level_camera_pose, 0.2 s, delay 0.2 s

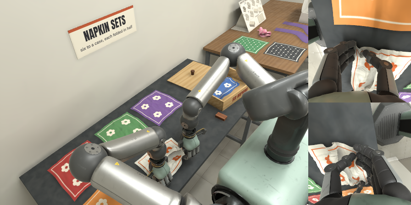R 91 884 648, 0 100 0, 56 0 -83, 0, tips 0 -19 143, 23 -5 144, 0 -1 146, -23 -5 144. L -51 915 536, -1 100 1, -72 -2 69, 18, tips 0 17 145, 23 -18 147, 0 -19 147, -23 -19 147. Base. Camera 934, -6 64 77, 100 9 0
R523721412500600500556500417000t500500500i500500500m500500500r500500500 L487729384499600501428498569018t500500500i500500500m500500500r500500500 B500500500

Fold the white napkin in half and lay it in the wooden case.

R523721412501600500556499417000t500504499m500496498 L487730385498600503428497569000t500493499i500508499m500507499r500510499
